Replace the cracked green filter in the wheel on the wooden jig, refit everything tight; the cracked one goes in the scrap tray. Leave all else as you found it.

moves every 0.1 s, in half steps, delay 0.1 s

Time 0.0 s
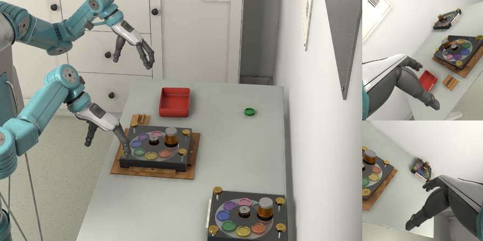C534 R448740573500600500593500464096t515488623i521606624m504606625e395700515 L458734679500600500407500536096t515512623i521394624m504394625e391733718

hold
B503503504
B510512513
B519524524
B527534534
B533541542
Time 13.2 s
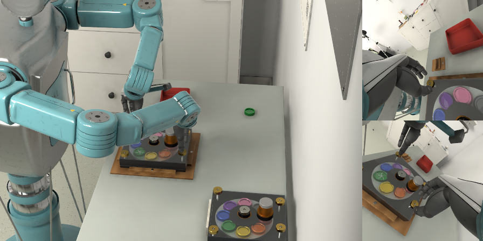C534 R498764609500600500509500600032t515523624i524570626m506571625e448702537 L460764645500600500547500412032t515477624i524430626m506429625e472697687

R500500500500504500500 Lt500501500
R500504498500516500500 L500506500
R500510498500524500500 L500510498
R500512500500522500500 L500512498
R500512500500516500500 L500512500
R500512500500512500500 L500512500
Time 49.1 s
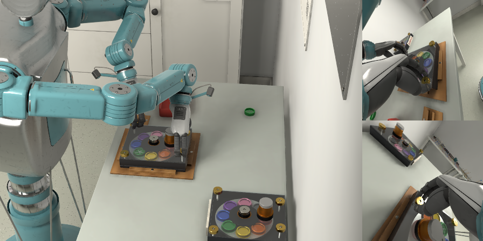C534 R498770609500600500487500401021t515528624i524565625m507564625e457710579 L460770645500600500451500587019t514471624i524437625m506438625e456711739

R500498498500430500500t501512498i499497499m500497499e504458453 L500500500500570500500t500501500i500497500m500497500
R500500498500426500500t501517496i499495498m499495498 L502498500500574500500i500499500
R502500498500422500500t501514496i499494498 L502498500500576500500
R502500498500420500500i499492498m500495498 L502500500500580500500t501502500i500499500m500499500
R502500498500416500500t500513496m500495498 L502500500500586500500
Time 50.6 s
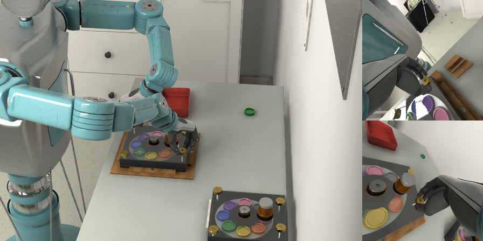C534 R498770608500600500579500561016t515532624i523563625m506562624e447690536 L460769645500600499596500473027t515474624i524432625m507432625e471706702

R502500502500446500500e499526494 L500500500500554498500
R502500502500448500500e493570479 L500500500500552498500t500499500
R502500500500440500500e494594485 L500502500502558500500i500499500
R500500500500428500500 L500504500502570500500t501494499i500501500m500502500
R500500500502434500500t499508498i500496499m500498499 L502502500500562500500t500497500i500503500m500503500
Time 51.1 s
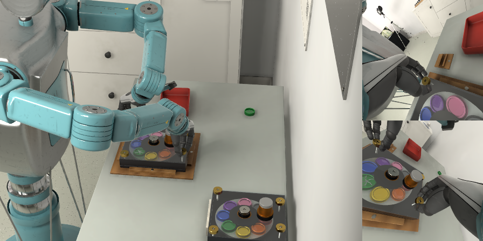C534 R498770608500600499539501592016t516531624i523563625m506561624e447699534 L460769645500600499570500429027t515474624i524432625m507432625e472704692

R500500500502464500500t500501500i500499500m500499500 L500500500500532500500t500497501m500504501
R500500500500504500500t500499500i500501500m500501500 L500500500500494500500t500503501i500503501m500504501
R500500500498546500500t500499500i500502500m500502500 L500500500500454500500i500503500
R500498500498568500500t500498500i500502500m500503500e492440481 L500500502500430500500t500498499i500499500e502506534
R498498500500570500500t500498500i500502500 L500500500500428500500t501490498i500502499m499503498
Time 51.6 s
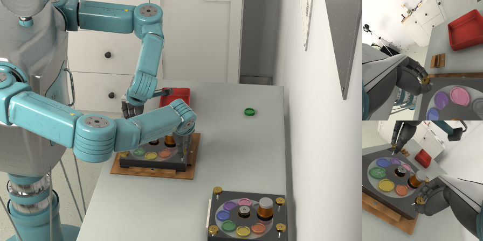C534 R498770608500600500525500597019t516529624i524564625m506563624e447704535 L460770645500600500559500419022t515473625i524436626m507437626e472704690

R496498501502564500500m500502500e498452498 L500500500500436500500t501484496i499504499m499506497
R496500502502564502500t500499500m500502500e495496493 L500500500500436500500i499505499m499507497
R500500502500572502500t500499500i500501500 L500500502500428500500i499504499
R502500500500580500500m500501500 L498500500500420500500t502486496i499505498m500507497
R504496501500586498500 L498500500498416500500e489502570
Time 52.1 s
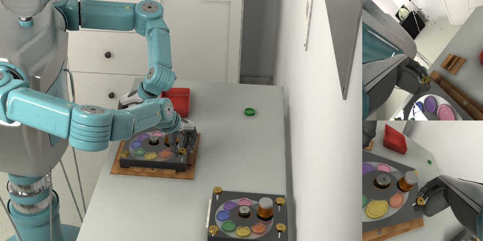C534 R497770608499600500571501570024t516527624i524566625m506566624e446696533 L460770645500600500593500463016t515469624i523437625m506438625e472706701

R502498502500596498500t500499500i500501500m500501500 L498500500498408500500t502485496i499505499
R502500502500608498500m500501501 L500500500500396500500e475496592
R502500500500616498500t500499500 L500500500500386500500t501487496i500504499m500505498
R500500500500616500500e536518592 L500500500500384500500t501486496i500505498m500506498e463486593
R498500500500610500500m500501500e530510593 L500500500498390500500
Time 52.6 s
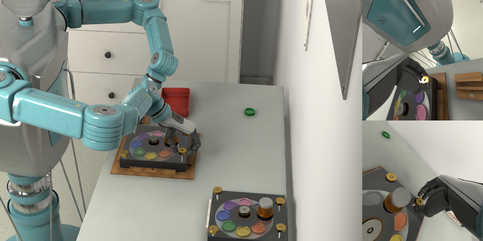C534 R498769608500600500598500482026t515526624i524568625m506568625e452703545 L460770645501600500584499554016t515468624i523437625m506438625e466706722

R500500500498602500500 L500500500498400500500t502487496
R500502500498592500500 L500500500498410500500
R498502500500582500500e511514567 L498500498498418502500
R498500500500576500500e508490563 L498500498500424502500e481522529
R500498500500574500500 L500500498500426500500
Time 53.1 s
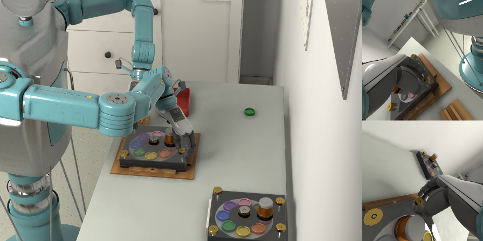C534 R498769608500600500548500412027t515526624i524568625m506569625e457708565 L460770645501600500512499599016t514468624i524437624m506438625e458701737

R500500500500574500500 L500500498500424500500t503486496
R500504498500572500500t500505499i500498500m500497499 L500502498500426500500
R502502500500556500500t500504500i500496500m500496500 L502500498498440500500t502492498i499503500m500504499
R500502500500528500500i500496500m500496500 L502500498498468500500t500499500i500501500m500501500
Rt500502500i500496500m500496500e501494506 Lt500501500i500499500m500499500
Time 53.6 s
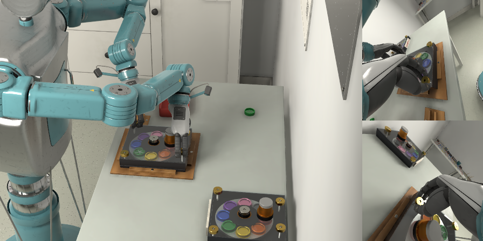C534 R498770609500600500487500401022t515529624i524566625m506566625e457710579 L460769645500600500452500588016t514469624i524437625m506438625e456711739

Rt500501500i499500500m501500500 L502502498502500500500t500501500i500498500m500498500
Rt500506498i499498499m500498499 Lt501501500i500497500m500497500
Rt501512496i499495498m500496498 Lt501501500i500497500m500497500
Rt501514496i499494498m500495498 Lt501502500m500497500
Ri499493498m500495498 L500500500i500501500
R500500498500496500500 L500500500500502500500i500501500
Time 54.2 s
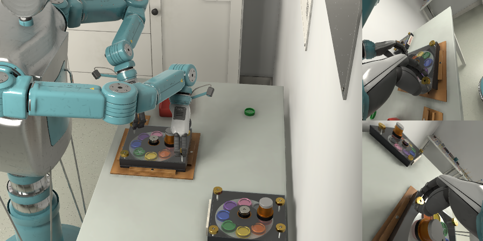C534 R498770609500600500484500401017t515531623i523563625m506562624e457709580 L460770645500600500449500586024t514472624i524434625m506434625e456712738

R500498498500474500500 L500498500500524500500t500501500i500499500m500499500
R500498500500450500500 L500498502502552500500t501501500
R500498500500434500500e505466459 L500498502500568500500i500498501m500499500
R500498498500428500500 L500500500500572500500
R500498498500424500500e502464451 L502500500500574500500t500501500i500499500
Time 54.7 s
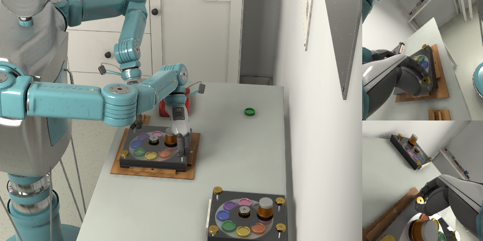C534 R498770609500600500515500401016t515531623i523563625m506562624e458706574 L459769645500600501477499597026t515474624i524433625m506432625e456707739

R500500498500422500500 L502500500500578500500
R500500498500418500500 L500498500500584500500
R502498500500412500500 L498498498500590500500
R502498500500402500500 L498500498500600502500
R502500500500392500500 L498500498500610502500e537518423
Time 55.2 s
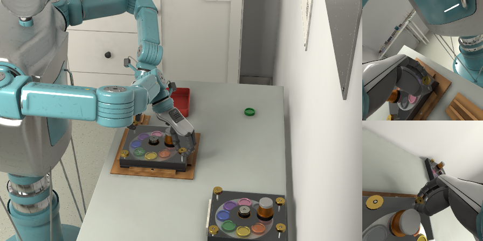C534 R498770609500600500577500436016t516531624i523563625m506562624e457699559 L460769645501600501547499588028t515475624i524432625m506432625e461703732

R502500500500386500500 L498500498500616502500
R500498500502384502500e463480416 L500500498500616500500e534504403
R500500500502392502500 L500502500500608500500
R500500500502404500500e477472461 L500500500500596500500
R500500500502420500500 L500500500500582500500
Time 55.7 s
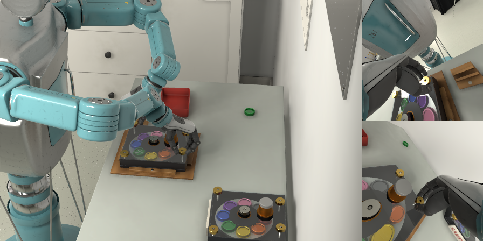C534 R498770608500600499595501530016t516532623i523563625m506562624e449694538 L460769645500600499600500509028t515475624i524432625m506432625e470706710

R500500500500430500500 L500500502500570498500e507490445
R500500500500438500500e501480506 L500500502500560498500
R500498502500444500500e499512496 L500500500502556498500
R500500502500448500500e496552482 L500500498502552500500
R500500502500444500500e494580481 L500500498500554500500t500498500i500502501m500502500
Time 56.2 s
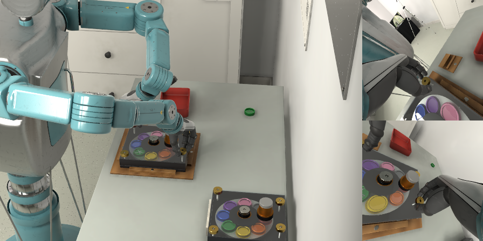C534 R498770608500600499560501580016t516532623i523563625m506562624e447689536 L460769645500600499586500448028t515475624i524432625m506432625e472705696

R500500502500434500500e498588496 L500502502500564500500t501495499i499501500m500502499
R500500500502428500500t500510497i500495499m500497499 L500504502500570500500t500498500i500501500m500502500
R498500502502448500500t500504499i500498500m500499500 L500502500500548500500t500496500i500505500m500505500
R498500502500482500500t500499500i500501500m500501500 L500500500500514500500t500497500
R500500502498526500500t500499500m500501500 L500500500500472498500t500499500i500501500m500501500
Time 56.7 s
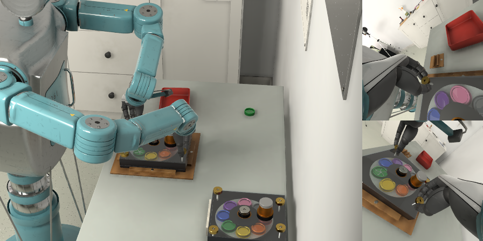C534 R498770608500600501512499599017t516531624i524563625m506562624e448706536 L460770645499600500548500412022t515471624i524434625m506435625e472703688

R500498500498560500500t500499500i500502500m500502500e491452479 L500500500500440498500t500494498i499502499m500502499
R500498500500572498500t500499500i500503500m500503500 L500498500500428500500t501488496i499504498m500505497
R498498500502568498500i500502500m500502500 L500498502500432502500t502490497m500504498e501504538
R496500502502564500500t501499500e498472496 L498498502500436500500t503490497i499505498m500504498
R496500502500568502500e498510496 L498498502500432500500t503488497m500504499
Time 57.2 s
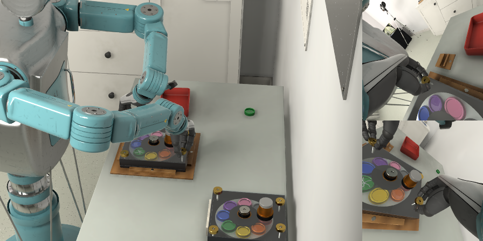C534 R498769608501600499554500584023t515528624i524566625m506565624e446695533 L460770645500600500581500442017t514469624i524437625m506437624e472705695

R500500500500576502500t500499500m500501500 L500498500500424500500t503486496i499506498m500505498
R502498500500584500500 L500498502500418500500
R502498502500590498500 L498498502498412500500m499506498e487502576
R502498502500602498500t500499500i500501500m500501500e529522551 L498498502498400500500
R502500500500612498500t500498500 L498498500500390500500
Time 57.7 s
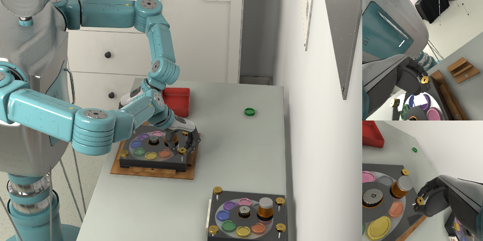C534 R498769608499600499595501531024t516528624i524566625m506566624e448700536 L460770645501600500600499508016t514468624i524437625m506438624e470706710

R502498502500616498500i500501500e537520588 L498498500500384500500
R500500500500614500500m500501501e534512596 L498498500498386500500
R500500500500606500500 L498496500498396500500
R498502500498596500500i500501500e518518582 L500496500498406500500
R498502500498586502500 L500496498498414500500
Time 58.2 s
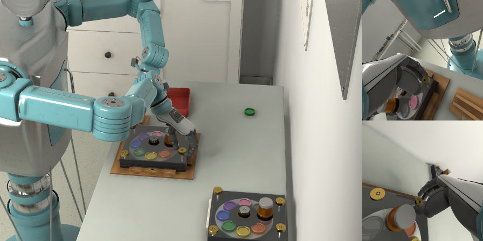C534 R498769609500600501578500437027t515526624i524568625m506568625e456705556 L460769645501600501548499587016t514468624i524437625m506438625e461703732

R498500500498578502500e509502567 L498496498498420498500e478504533
R500500500500576500500e506492562 L498496498500424500500
R502498500500574498500t500501501i500499501m500498500 L498498500500426500500
R500502500500572500500t500501500i500500501 L500500498500426500500
R500504500500568500500t500506499i500497499m500496499 L500500498498430500500
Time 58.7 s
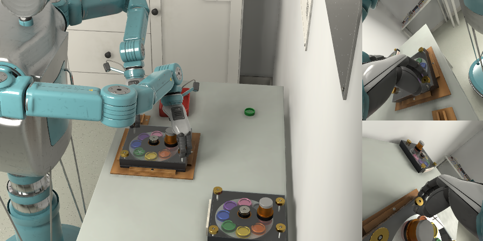C534 R498769609500600500516500401027t515526624i524568625m506568625e458707573 L460769645500600501479499598016t515468624i524437625m506439624e456705739

R500502500500544500500t500504500i500495500m500496500 L500498498498452500500
Ri500494500m500496500
Rt500498500i500498500m500500501 L500500498
Rt500504499m500499499
Rt501511497i499497498m500496498
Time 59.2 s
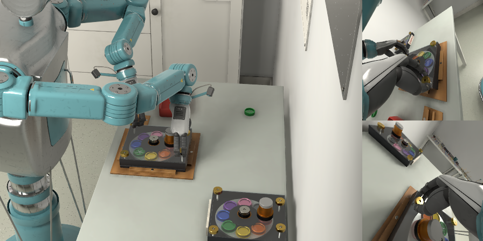C534 R498769608500600500484500401020t515529624i524564626m506563625e457710580 L460769645500600500447500585016t515468624i524437625m506439624e456711738

Rt501509498
Rt501509498i499495499m500496499
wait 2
Rt501509498m500496499
R500500500500496500500
R500500500500474500500 L500496498
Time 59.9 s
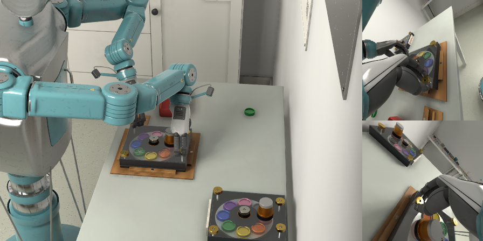C534 R498770609500600500484500401017t515531624i523563625m506562625e457710580 L460769645500600500447500585016t515468624i524437625m506439624e456711738

R500500500500450500500e504480467 L500492498
R500498500500434500500e505460459 L500486498
R500500500500428500500 L502482502
R500500498500424500500e502464451 L506476519500504498500
R502500500500422500500t500511497i500494498m500495498 L513474543500508500500
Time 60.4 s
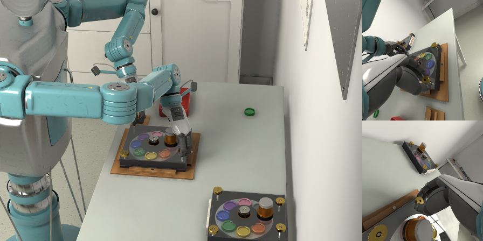C534 R498770609500600500534500406017t516531624i523564625m506562625e458704572 L460766645500600500448500585016t515468624i524437625m506439624e456709738

R502498500500418500500t500512497 L517480574502516500500
R502498500500412500500 L519490602502520500500
R502498500500402500500 L517502617500522502500
R502498500500392500500 L515514619500522502500
R502498500502386502500t500510497i499496499 L513528615500524500500
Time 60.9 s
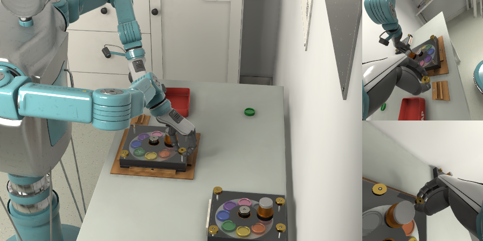C534 R498769608500600499592500461016t515531624i524563625m507561625e456697555 L464763669500600500461500592016t515468624i524437625m506439624e437702757

R500498500500386502500t500509497m500496498e463478418 L508542610500524500500
R500498502500394500500i499497499 L503548586500520500500
R500498502502404500500t500508498e477470463 L497546557502516500500
R500498500502418502500t501509498i499495499 L495530527
R500498500502430500500t502512496i499494498m499494497 L499512510
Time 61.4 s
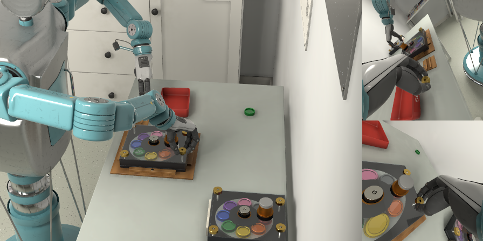C534 R498769608500600499586501551016t515531624i524563625m507562625e448692537 L465773691500600500477500597016t515468624i524437625m506439624e418702766

R500500500502438500500 L500502502
R502498502500444500500e499512496
R502498502500446498500t501512496i499494498e496556482
R500500502500442500500t501513496m500494498e494584481
R500500500500432500500e500592500
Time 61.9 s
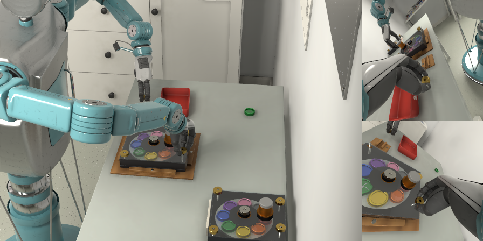C534 R498769608501600500548500588016t516531624i524563625m506561624e447692535 L465774691500600501478499598016t515468624i524437625m506439624e418702766

R500500500500428500500
R500500500502450500500
hold
hold
hold
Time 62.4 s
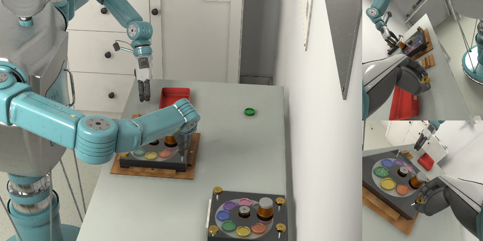C534 R498769608500600501510499599015t516532624i524563625m506561624e448707536 L465774691500600501478499597016t515468624i524437625m506439624e418702766

hold
R498496502
R498490500
R500486500
R500482498
R494478481500506500500
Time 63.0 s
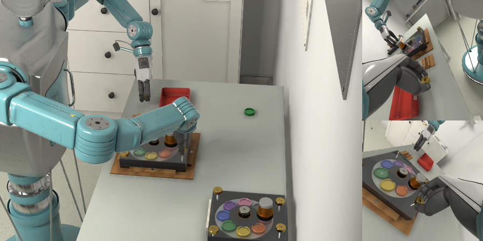C534 R498768608500600500510500599015t516532624i524563625m506561625e448706536 L465774691500600501478499598016t515468624i524437625m506439624e418702766

R484478456500514500500 Lt501486496m500504498
R474492425500524500500
R468512403500532500500
R465538400500534502500e428500422
R468556409500534502500 L500502500
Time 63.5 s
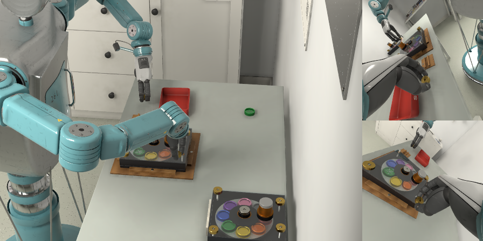C534 R493765594501600500526499597015t516532623i524563625m506561625e438703523 L465774691500600501478500598016t515468624i524436625m506438624e418702766

R478560436498528500500 L500514500
R487556463498520500500 L500526500
R494544485500510500500 L500530500
R499528494500504500500 L500526500
R500516498 L500518500
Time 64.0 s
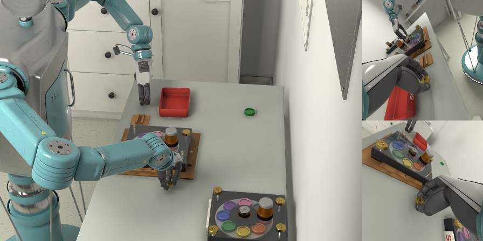C534 R488779580500600500546500589015t516532623i524563625m506561625e428707514 L465778691500600501478499597016t515467624i524436625m506438624e419703765

R500510502t500510498i498495499m500496499 L500512500t501490497i499506499m500504498
R500504502500498500500t500503499i499498499m500498499 Lt500497499i500502499m500501499
Rt500499500i500501500m500501500 L500500500500498500500t500501500i500499500m500499500
R500500500t500499500 Lt500501500m500499500
R500500500500502500500t500499500i500502500m500502500 L500500500500502500500t500501500i500498500m500498500
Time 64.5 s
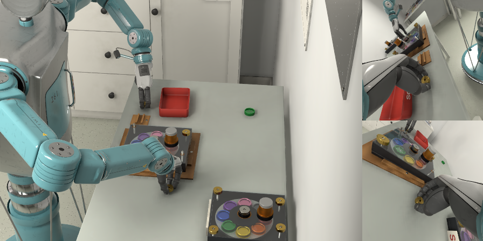C534 R488781580500600500546500589017t515531624i524564625m506562625e428708514 L465781691500600501477500597018t515469624i524435625m506437624e420704765

Rt500498500i500502500m500503500 Lt500502500i500498500m500498500
Rt500494500i500506500m500507500 Lt500506500i500494500m500494500
Rt500494500m500507500 Lt501507500i500494500
Rm501505500 Li500494501m500496501
hold
